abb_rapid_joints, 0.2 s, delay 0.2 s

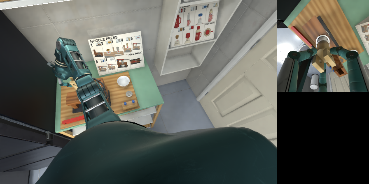R joints -5 53 54 41 -105 97, 624 119 282, 2 -1 -100, 17 -99 1, 41, tips 0 -27 152, 27 16 151, -25 14 152. Torso joints 832. Base. Camera 89 -30 890, 44 -22 -87, -45 -89 0
MoveAbsJ [-5.3,53.2,54.0,41.1,-105.4,97.2], vmax, fine, tool0;
g_MoveTo 41.4;
Set_thumb [0.0,-27.3,152.1];
Set_index [26.8,15.5,151.5];
Set_middle [-24.9,14.4,151.6];
Set_torso [831.9];
Set_base [0.0,0.0,0.0];

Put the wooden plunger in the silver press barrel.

MoveAbsJ [-5.2,51.8,46.7,39.9,-98.8,91.3], vmax, fine, tool0;
g_MoveTo 26.4;
Set_thumb [1.0,-2.3,140.1];
Set_index [-1.1,-6.5,134.5];
Set_middle [1.2,-1.7,136.6];
Set_base [-0.1,0.0,0.0];
